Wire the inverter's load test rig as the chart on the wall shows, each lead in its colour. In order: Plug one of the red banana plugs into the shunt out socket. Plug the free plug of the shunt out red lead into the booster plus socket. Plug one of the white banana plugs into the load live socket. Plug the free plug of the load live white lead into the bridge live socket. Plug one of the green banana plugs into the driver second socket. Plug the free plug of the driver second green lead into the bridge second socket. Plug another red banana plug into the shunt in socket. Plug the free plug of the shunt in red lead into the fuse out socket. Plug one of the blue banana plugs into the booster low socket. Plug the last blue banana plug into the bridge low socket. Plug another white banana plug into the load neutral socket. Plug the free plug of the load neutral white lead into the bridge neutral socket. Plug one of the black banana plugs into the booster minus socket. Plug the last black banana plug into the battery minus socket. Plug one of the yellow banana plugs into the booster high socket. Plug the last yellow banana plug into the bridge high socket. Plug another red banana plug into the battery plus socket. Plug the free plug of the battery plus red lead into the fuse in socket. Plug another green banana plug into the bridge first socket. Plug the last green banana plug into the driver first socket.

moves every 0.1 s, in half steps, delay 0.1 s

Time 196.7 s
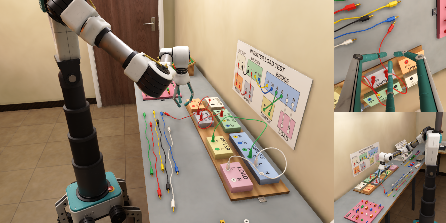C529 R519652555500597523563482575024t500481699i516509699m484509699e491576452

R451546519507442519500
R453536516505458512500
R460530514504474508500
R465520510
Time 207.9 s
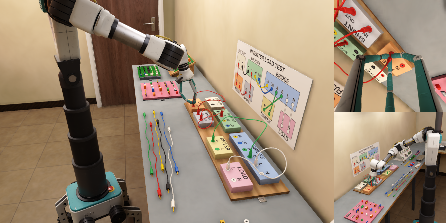C529 R538658574527596498457514589006t500491697i508505696m491504698e503566488

R497530500t499528488i470482484m535478480
R497532500t499528488i471482485
Rt499528487i472482485
R497522500i469482482m536482480
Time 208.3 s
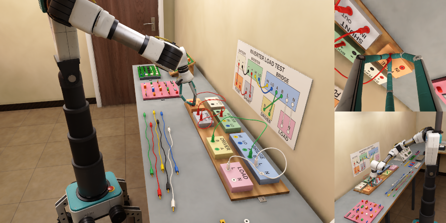C529 R538661574528596498457514589005t500491697i507504696m490503697e502567488

hold
hold
hold
R497510500t500514495i484491493m519490492
R497502500t500500501i500500501m500500501
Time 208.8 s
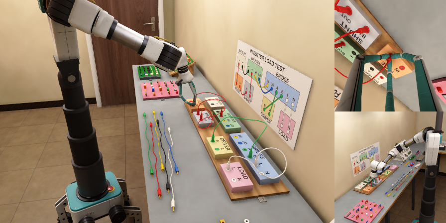C529 R538661574528596499457514589005t500491697i507504695m490503697e502568489

R497496500t500499500i501500500m499500500
R497494500t500499500i501501500m499501500
Rt500499499i502501500m499501499
R497492500
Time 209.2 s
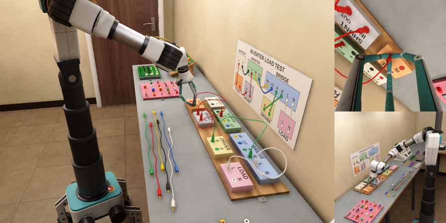C529 R538661574527596498457514589010t500488697i508505696m488504698e502567488

Rt500499500
hold
hold
Rt500498501i502501501m498503501
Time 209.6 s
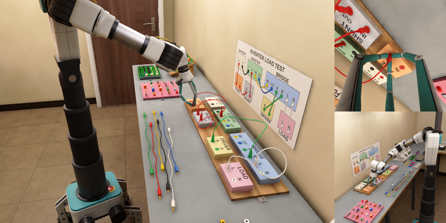C529 R538661574527596498457514589012t500487697i510506696m488504697e502567488

R497494500t500496502i504503503m497504502e504492498
R497474497t500495502i505503503m496504502
R495448496i505503502m497503501
R496412492
R496382486499502502500t500499500
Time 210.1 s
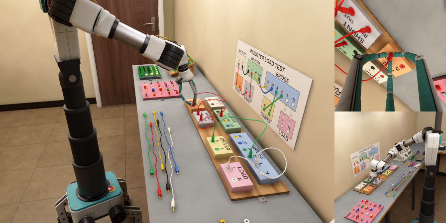C529 R538658574527596498457514589022t500482699i515509699m484508699e503565487

R490364465495506503500t500499500
R483364439492512506500e526436446
R474390403489516507500
R469422372488520508500
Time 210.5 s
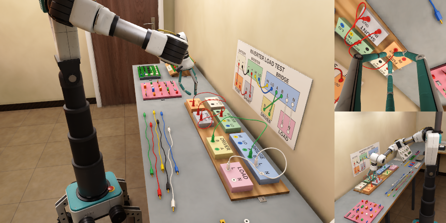C529 R537642571527596497458514590025t500481699i516510699m483509699e507558482

R464458350487520510500
R461480340485520511500
R460496336487518510500
R460502336487518510500
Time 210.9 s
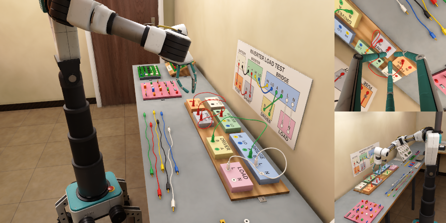C529 R533630551522597489466518592025t500481699i516510699m483509699e507552465

R460510336488516508500e464476374
R458514338488516508500
R458518338489516507500
R458522338489514507500
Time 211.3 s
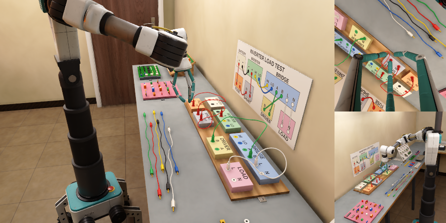C529 R526631522516597481475523594025t500481699i516510699m483509699e502549446

R457524336491514508500
R460524336492512506500
R458530338492512506500
R461536340492510504500
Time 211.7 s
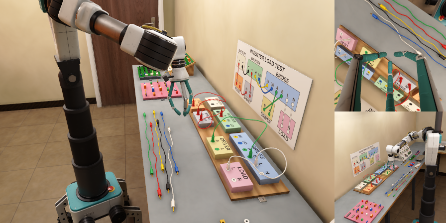C529 R520635499511596476480526595025t500481699i516510699m483509699e493545427

R461556350493510505500
R465574364493508505500
R470586389495506503500
R476590413496504502500
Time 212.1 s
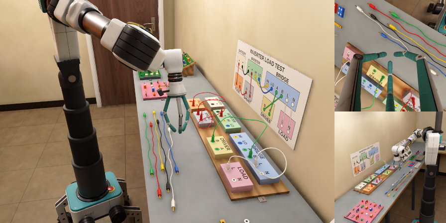C529 R514642474507596472485529595025t500481699i516510699m483509699e482539412

R483582439497504500500
R487572456
R490556471
R491544480
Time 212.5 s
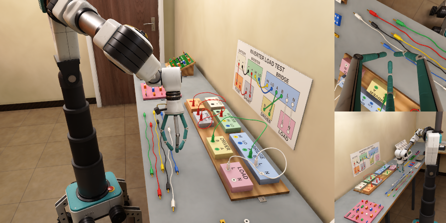C529 R511657459504595470487531594025t500481699i516510699m483509699e478540409

R494532485
R495522491500500500500
R497514495
hold
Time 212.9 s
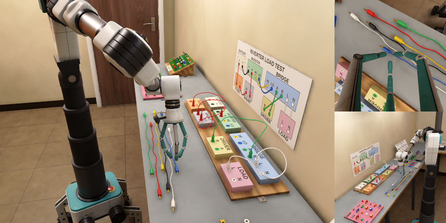C529 R510663456504595469488531594025t500481699i516510699m483509699e478541409

hold
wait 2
Rt500502499i498498499m503499499
Rt500512496i487492495m514492495
Rt500503499i497498499m503498499
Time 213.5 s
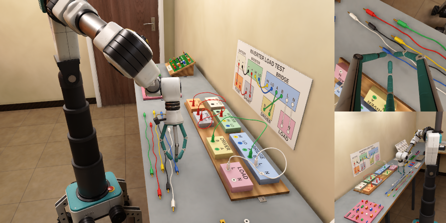C529 R510664456504595469488531594025t500481699i516510699m483509699e478542410

Rt500511496i486492495m514492495
Rt500493503i507504504m493504504
Ri507504503m493504503
hold
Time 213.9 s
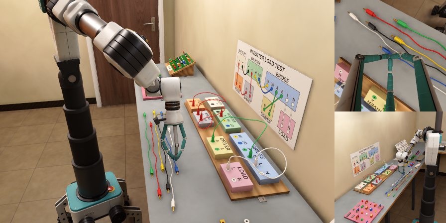C529 R510664456504595469488531594002t500491696i506503696m494503696e478542410

hold
Rm499501500
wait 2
R492500494512500502500
R487504484526500503500
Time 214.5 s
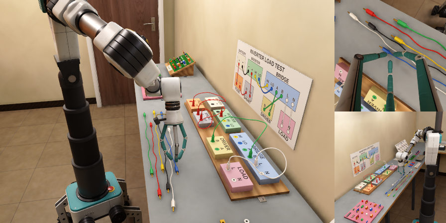C529 R510664456504595469488531594023t500482700i515508699m485509699e478542410

R484508476539498506500
R482512475545498506500
R484516479542498506500
R490518484533500504500
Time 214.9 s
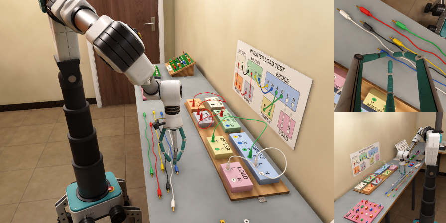C529 R508666454502599485486515598023t500482700i515509699m485509699e472535404

R493518489522500502500
R495516496
R496512499
R497508500
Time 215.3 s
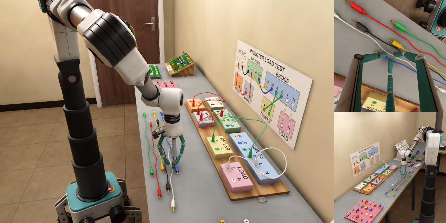C529 R507669453500600499486500599023t500482700i515509699m485509699e469531401

R500504500
R504500501
R510498503
R515498504
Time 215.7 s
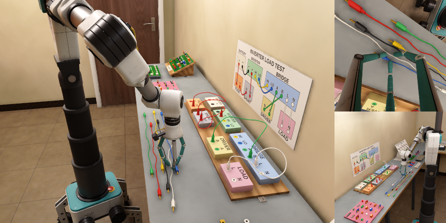C529 R507670453500600500486500599023t500482700i515509699m485509699e469532401

R517498504
R515498504
R510498503
hold
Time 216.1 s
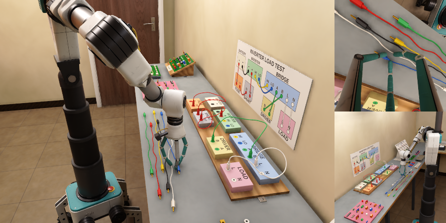C529 R509670453500600500486500599023t500482700i515509699m485509699e470533402

hold
hold
hold
R499478502496498499500
R498460506488496498500m500500501
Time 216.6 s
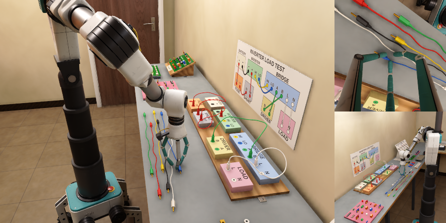C529 R511671454500600500486500599022t500482700i515509699m485509699e470533402

R497448510471490494500
R496452515455484491500
R499468523451482490500e542544537
R505484525456486490500m500500499
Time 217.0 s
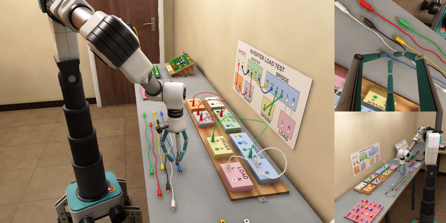C529 R510665454502599489482511598023t500482700i515509699m485509700e471533403

R506498524472490493500
R504508517
R501508508494498498500
hold
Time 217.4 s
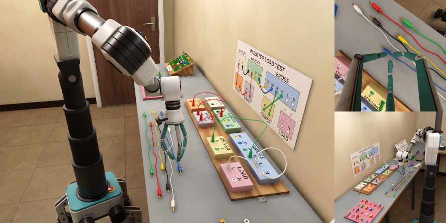C529 R512663456507595471477530593023t500482700i515509699m485509699e477540409

R497500503
hold
hold
hold
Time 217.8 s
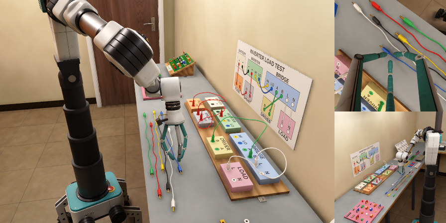C529 R512664456508595470476531592023t500482700i515509699m485509699e478541410

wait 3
R499502492500504500500
R501508483500506500500
R505516473500510500500
R506520471500510500500
R506522474500510500500
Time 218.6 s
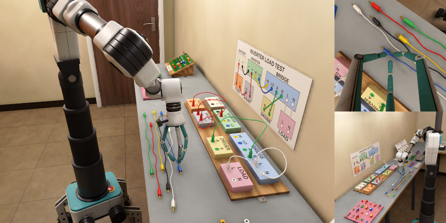C529 R512665455507595470478531593023t500482700i515509699m485509699e478541409

R503522481
R501520490
R498516496
R498512499498502499500
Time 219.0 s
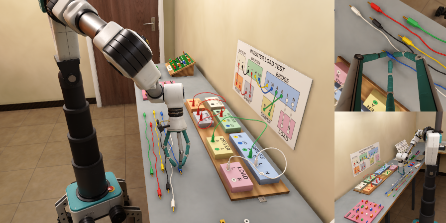C529 R513669451505595470483531594023t500482700i515509699m485509699e478542410

R498510499
R498508493
R499504486500500500500t500501500
R499502486
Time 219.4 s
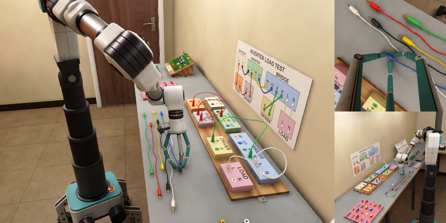C529 R514671451506595469484531594023t500482700i515509699m485509699e478543410

hold
hold
R498504496
Rt500498500
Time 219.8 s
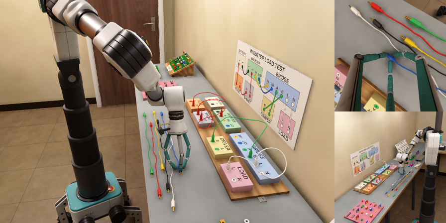C529 R514671449506595469483531594021t500484699i515509699m485509699e477542410

Rt500498501
R497504497497500500500t500498501i498499500m502499500
R497506497486500498500t500498501i496498500m503498500
R497508497473500495500
R497510500465500495500i496498501m503498501
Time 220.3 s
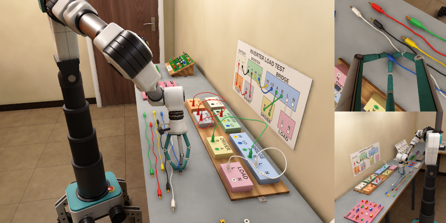C529 R514671449506594466484534593017t500484699i513507699m487507699e478543410

R496510499464500493500i497499501m503499501
R497508497473500495500t500504499i497499499m503499499
R497508495t500509497i491496496m509497496
Rt500510497i490496496m510496496
